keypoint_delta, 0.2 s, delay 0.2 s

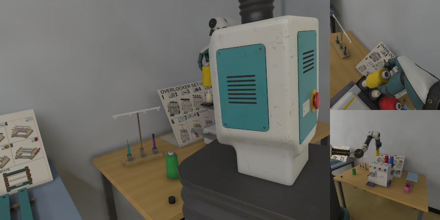R 212 125 1292, -1 100 1, -75 -1 66, 42, tips 16 20 124, 24 78 125, 6 75 125, -10 43 56, -22 42 51. Base. Camera 1277, -3 25 97, 99 10 0

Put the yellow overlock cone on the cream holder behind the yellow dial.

R499505498489500510511500490t501519496i499489499m500491498r500500500l501500500 B500500500
